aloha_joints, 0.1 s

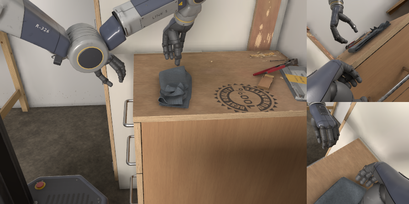R joints -32 58 17 54 17 -105 -78, 517 83 254, 4 -10 -99, -25 96 -11, 56, tips 15 11 124, 21 83 125, 4 82 126, -12 83 122, -28 85 110. L joints -18 -50 5 120 -22 -5 27, 323 164 140, 47 -9 -88, -86 17 -48, 30, tips 15 -24 124, 21 -70 125, 4 -69 125, -13 -70 122, -27 -72 109. Torso joints 569. Base. Camera 411 -671 561, 5 85 -53, 100 -6 0
[-0.323, -0.875, 0.093, 2.095, -0.385, -0.086, 0.477, 0.31, 0.015, -0.024, 0.124, 0.021, -0.070, 0.125, 0.004, -0.069, 0.125, -0.013, -0.070, 0.122, -0.027, -0.072, 0.109, -0.551, 1.006, 0.297, 0.949, 0.291, -1.833, -1.361, 0.59, 0.015, 0.011, 0.124, 0.021, 0.083, 0.125, 0.004, 0.082, 0.126, -0.012, 0.083, 0.122, -0.028, 0.085, 0.110, 0.569, 0.000, 0.000, 0.000]

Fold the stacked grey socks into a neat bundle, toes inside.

[-0.322, -0.875, 0.092, 2.095, -0.386, -0.086, 0.477, 0.32, 0.016, -0.024, 0.124, 0.021, -0.070, 0.125, 0.004, -0.069, 0.125, -0.013, -0.070, 0.122, -0.027, -0.072, 0.109, -0.601, 1.097, 0.206, 0.746, 0.212, -1.746, -1.334, 0.59, 0.015, 0.011, 0.124, 0.022, 0.082, 0.125, 0.004, 0.082, 0.126, -0.012, 0.083, 0.122, -0.028, 0.085, 0.110, 0.569, 0.000, 0.000, 0.000]
